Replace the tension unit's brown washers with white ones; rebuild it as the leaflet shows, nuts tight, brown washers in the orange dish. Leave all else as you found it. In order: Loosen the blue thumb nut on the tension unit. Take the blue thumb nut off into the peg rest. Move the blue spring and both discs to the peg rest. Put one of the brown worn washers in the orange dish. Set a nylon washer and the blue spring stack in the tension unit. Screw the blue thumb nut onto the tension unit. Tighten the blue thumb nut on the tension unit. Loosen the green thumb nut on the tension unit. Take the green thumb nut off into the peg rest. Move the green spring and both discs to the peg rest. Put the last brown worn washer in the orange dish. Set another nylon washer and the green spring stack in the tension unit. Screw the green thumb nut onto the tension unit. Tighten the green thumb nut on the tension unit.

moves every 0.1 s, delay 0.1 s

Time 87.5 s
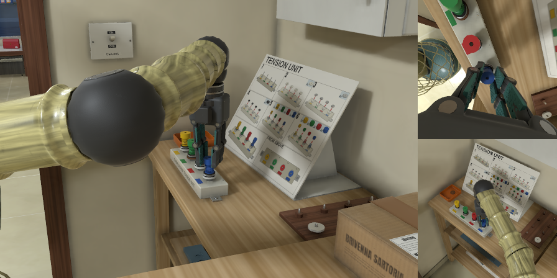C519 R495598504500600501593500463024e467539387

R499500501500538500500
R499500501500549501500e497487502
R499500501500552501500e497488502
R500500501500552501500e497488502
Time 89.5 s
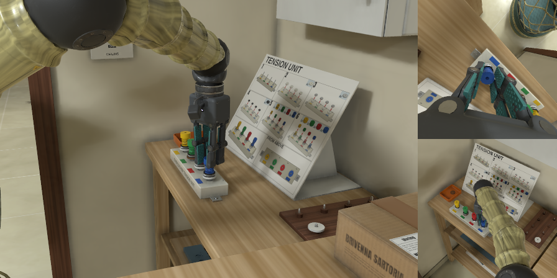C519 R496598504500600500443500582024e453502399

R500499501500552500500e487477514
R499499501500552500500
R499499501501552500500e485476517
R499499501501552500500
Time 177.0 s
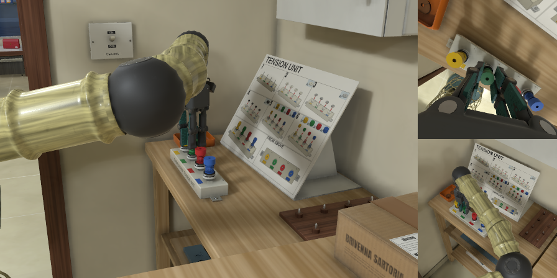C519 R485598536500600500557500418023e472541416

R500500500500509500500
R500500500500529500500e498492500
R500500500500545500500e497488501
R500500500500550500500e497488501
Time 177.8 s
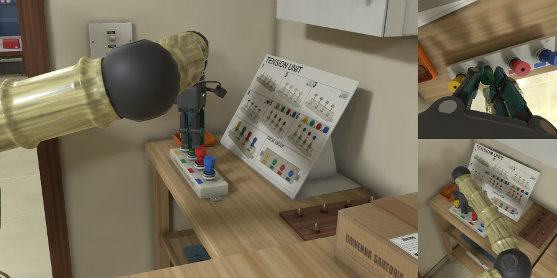C519 R485598535500600500457500410023e469531417

R500500501501550500500
R500500501501550500500e495485503
R500499501501550500500
R500499501501551500500e494483503
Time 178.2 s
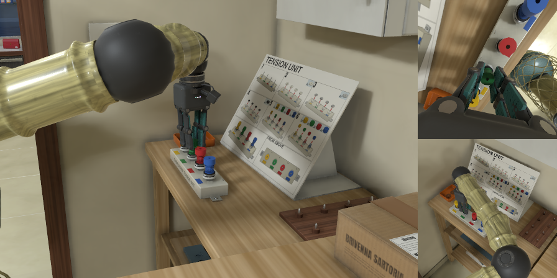C519 R485598535500600500403500474023e467524418

R500499501500551500500
R500499501501551500500e493483504
R500499501501550500500
R500499501501550500500e491480506
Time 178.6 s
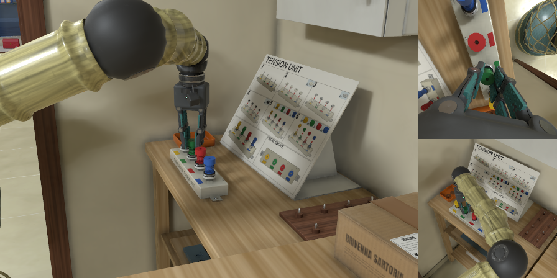C519 R485598535500600500409500540023e464517420

R500499501501550500500
R501499501501551500500e489479507
R501499501500551500500e489480507
R501499501500550500500
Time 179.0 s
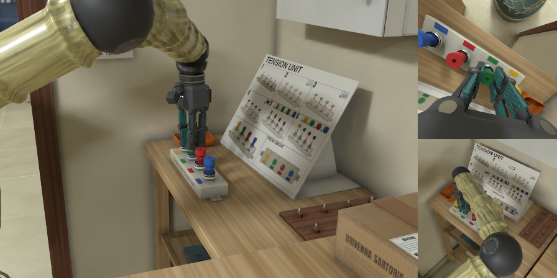C519 R485598535500600500462500593023e459508423

R501499501501550500500e487477510
R501499501501551500500e486478510
R501499500500547500500e485478511
R501499500500538499500
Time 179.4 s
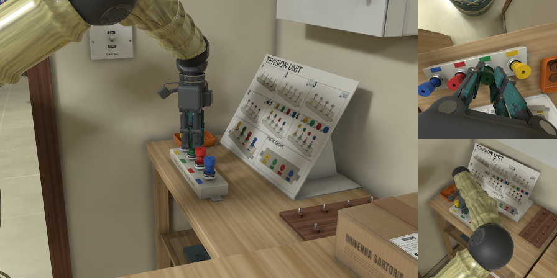C519 R485598535500600500536500593023e453498428

R500499500500527499500e491487508
R500499500500513499500
hold
hold
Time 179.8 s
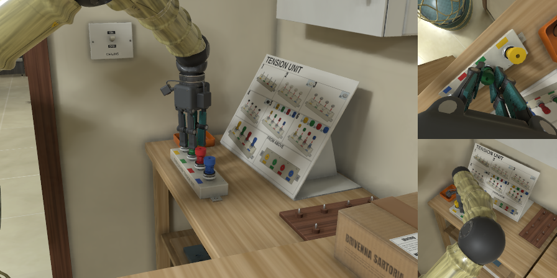C519 R485598536500600500563500578023e451495430

R501499500500501500516
hold
hold
hold
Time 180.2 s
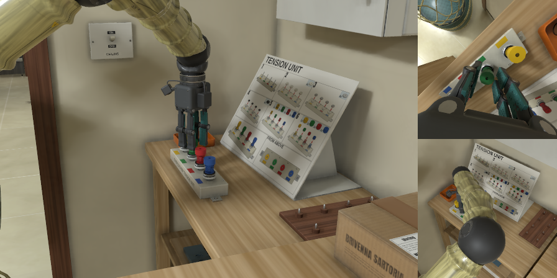C519 R485598535500600500564500577039e451495430

R499497500
R499489500
R499478500500500500540
R500467500500500500540e492489495
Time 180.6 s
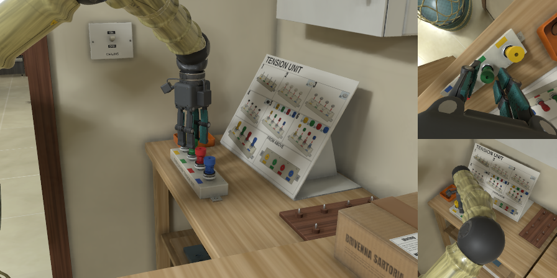C519 R485593536500600500564500577042e449492429

R500462500500500500540e491488494
R500463500500500500540e491488495
R500468501500500500531e492490496
R500475500e494492498
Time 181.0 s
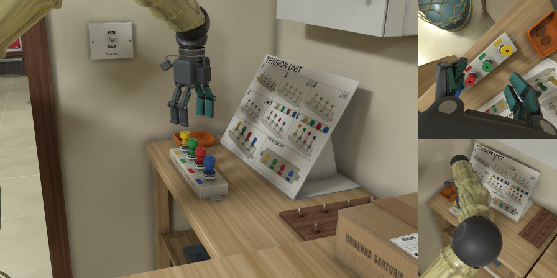C519 R485577536500600500564500577111e445487427

R500483500e496495499
hold
R500499500
hold
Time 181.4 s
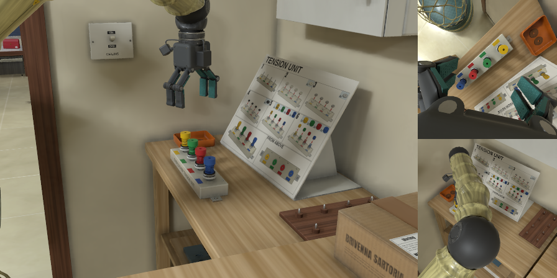C519 R485573536500600500564500577112e444486426

hold
hold
hold
hold
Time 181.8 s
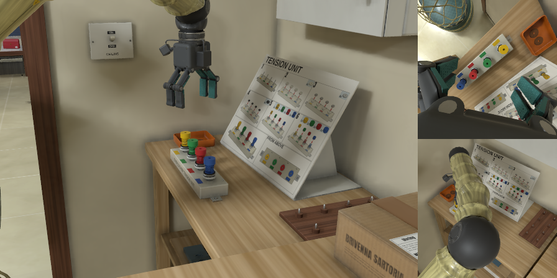C519 R485573535500600500564500577112e444486426

hold
hold
hold
